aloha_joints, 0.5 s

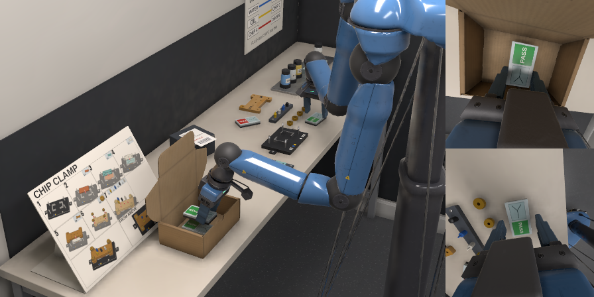R joints 77 11 88 -7 -92 42, 159 -664 41, -9 -15 -99, -87 50 0, 64. L joints -14 1 105 3 -87 -9, 493 101 70, 30 -13 -95, -40 -92 0, 49. Torso joints 830. Base. Camera 280 1666 1160, 9 -87 -48, -99 -10 -1
[-0.243, 0.011, 1.829, 0.054, -1.516, -0.163, 0.53, 1.337, 0.199, 1.535, -0.119, -1.609, 0.740, 0.68, 0.830, 0.000, 0.000, 0.000]

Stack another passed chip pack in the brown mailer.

[-0.248, 0.017, 1.711, 0.053, -1.398, -0.166, 0.48, 1.347, 0.214, 1.436, -0.120, -1.521, 0.755, 0.69, 0.830, 0.000, 0.000, 0.000]
